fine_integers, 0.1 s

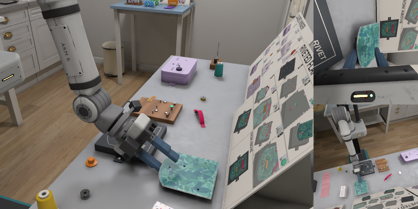R 726 -13 35, 84 -2 -54, 54 -1 84, 44. Camera 845 -495 472, -25 83 -49, 95 30 2
72636,-1339,3528,16340,15896,8684,4412

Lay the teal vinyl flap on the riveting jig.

72654,-1337,3567,16336,15891,8692,412
